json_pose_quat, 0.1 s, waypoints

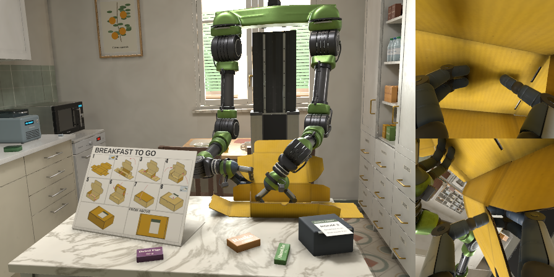R 417 -88 948, -21 88 -43, -61 -46 -64, 0, tips 0 -1 125, 12 12 130, -12 13 129. L 538 -7 863, 0 -2 -100, 12 -99 2, 48, tips 0 33 129, 12 -31 130, -12 -33 130. Base. Camera 1841 -29 1381, -97 -16 -18, -16 99 -4
{"right": {"position": [0.417, -0.088, 0.948], "rotation": [0.465, -0.815, 0.228, 0.261], "gripper": 0.000, "thumb": [0.000, -0.001, 0.125], "index": [0.012, 0.012, 0.130], "middle": [-0.012, 0.013, 0.129]}, "left": {"position": [0.538, -0.007, 0.863], "rotation": [0.011, 0.998, 0.060, 0.002], "gripper": 0.048, "thumb": [0.000, 0.033, 0.129], "index": [0.012, -0.031, 0.130], "middle": [-0.012, -0.033, 0.130]}, "base": [0.000, 0.000, 0.000]}

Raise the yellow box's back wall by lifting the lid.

{"right": {"position": [0.386, -0.087, 0.944], "rotation": [0.486, -0.831, 0.183, 0.199], "thumb": [0.000, 0.009, 0.118], "index": [0.012, -0.004, 0.122], "middle": [-0.012, 0.003, 0.123]}, "left": {"position": [0.535, -0.006, 0.851], "rotation": [0.019, 0.998, 0.057, 0.000], "gripper": 0.049, "thumb": [0.000, 0.033, 0.130], "index": [0.012, -0.031, 0.132], "middle": [-0.012, -0.034, 0.135]}, "base": [0.000, 0.000, -0.001]}
